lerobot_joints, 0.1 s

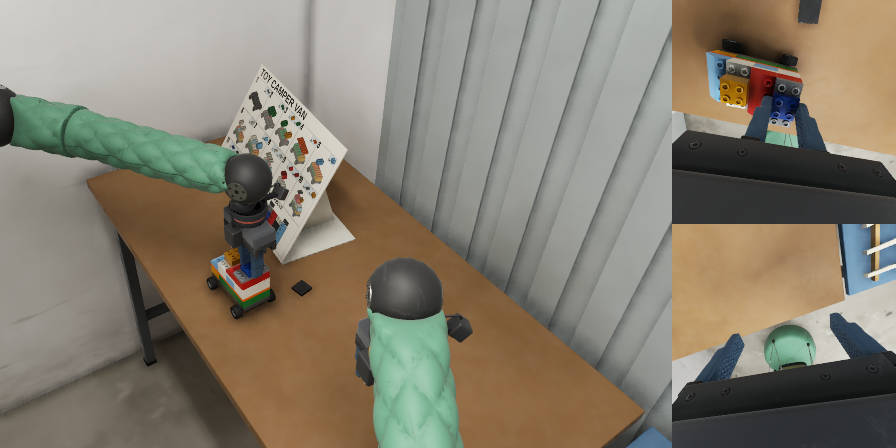R joints 63 36 -63 109 -108 106 -115, 732 -105 255, 0 0 -100, 0 -100 0, 110. L joints 53 58 -65 108 70 -89 57, 712 343 122, 0 -1 -100, 18 -98 1, 31. Torso joints 727. Base. Camera 407 -499 993, 38 66 -65, 89 -46 5
{"right_j1.pos": 63.0, "right_j2.pos": 35.6, "right_j3.pos": -63.1, "right_j4.pos": 108.5, "right_j5.pos": -108.4, "right_j6.pos": 105.9, "right_j7.pos": -114.9, "right_grip.pos": 100, "left_j1.pos": 53.2, "left_j2.pos": 57.6, "left_j3.pos": -65.2, "left_j4.pos": 108.3, "left_j5.pos": 69.9, "left_j6.pos": -88.5, "left_j7.pos": 56.8, "left_grip.pos": 28, "t1.pos": 726.9, "forward.pos": 0.0, "left.pos": 0.0, "turn_left.pos": 0.0}

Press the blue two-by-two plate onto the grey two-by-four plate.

{"right_j1.pos": 63.0, "right_j2.pos": 35.6, "right_j3.pos": -63.1, "right_j4.pos": 108.6, "right_j5.pos": -108.4, "right_j6.pos": 105.9, "right_j7.pos": -114.9, "right_grip.pos": 100, "left_j1.pos": 53.2, "left_j2.pos": 57.7, "left_j3.pos": -65.2, "left_j4.pos": 108.3, "left_j5.pos": 70.0, "left_j6.pos": -88.5, "left_j7.pos": 56.7, "left_grip.pos": 38, "t1.pos": 727.0, "forward.pos": -0.1, "left.pos": 0.0, "turn_left.pos": 0.0}
